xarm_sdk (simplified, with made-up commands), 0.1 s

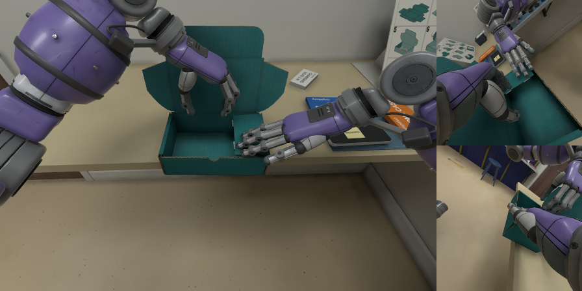R 476 -146 804, 1 8 -100, 13 99 8, 29, tips 56 104 74, 27 143 98, 5 153 102, -18 145 97. L 557 21 876, 2 0 -100, 2 100 0, 54, tips 15 -14 124, 21 -81 125, 4 -83 125, -12 -82 121. Base. Head 0 47. Camera 208 0 1144, 68 0 -73, 0 -100 0
right.set_servo_cartesian([476.2, -146.4, 804.3, 175.5, 0.2, 172.7])
right.set_gripper_position(260)
right.move_thumb(55.6, 103.7, 74.2)
right.move_index(26.5, 143.3, 97.6)
right.move_middle(4.8, 152.8, 102.4)
right.move_ring(-17.9, 145.4, 97.0)
left.set_servo_cartesian([556.8, 21.2, 876.4, 179.8, 1.3, 178.9])
left.set_gripper_position(474)
left.move_thumb(15.3, -13.8, 124.4)
left.move_index(20.8, -81.5, 125.2)
left.move_middle(4.3, -83.2, 125.2)
left.move_ring(-12.3, -82.2, 121.2)
base.move(0.0, 0.0, 0.0)
head.move(-0.1, 47.1)

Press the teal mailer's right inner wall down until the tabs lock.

right.set_servo_cartesian([476.3, -146.8, 803.4, 175.8, 0.2, 172.7])
right.set_gripper_position(263)
right.move_thumb(55.8, 104.3, 74.3)
right.move_index(26.5, 145.3, 94.5)
right.move_middle(4.6, 150.9, 104.7)
right.move_ring(-17.9, 144.5, 97.8)
left.set_servo_cartesian([559.4, -29.2, 882.1, 179.7, 3.3, 178.9])
left.set_gripper_position(412)
left.move_thumb(15.3, -17.2, 124.4)
left.move_index(20.8, -78.3, 125.2)
left.move_middle(4.3, -80.2, 125.3)
left.move_ring(-12.3, -80.0, 121.2)
base.move(0.0, 0.1, 0.0)
